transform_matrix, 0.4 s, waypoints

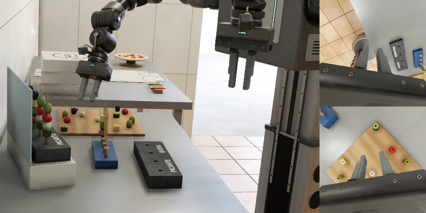R 462 -408 104, 38 33 -86, 64 -76 0, 31. L 420 300 299, 0 0 -100, 57 -82 0, 20. Camera 1108 1099 490, -51 -83 -24, -86 51 7
right matrix: 0.661 0.645 0.384 0.462 0.557 -0.764 0.326 -0.408 0.503 -0.002 -0.864 0.104; gripper: 0.031
left matrix: 0.821 0.570 0.001 0.420 0.570 -0.821 -0.004 0.300 -0.001 0.004 -1.000 0.299; gripper: 0.020

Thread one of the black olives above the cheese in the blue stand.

right matrix: 0.662 0.644 0.384 0.451 0.556 -0.765 0.324 -0.543 0.503 0.000 -0.865 0.065
left matrix: 0.821 0.570 0.001 0.420 0.570 -0.821 -0.003 0.300 -0.001 0.004 -1.000 0.299
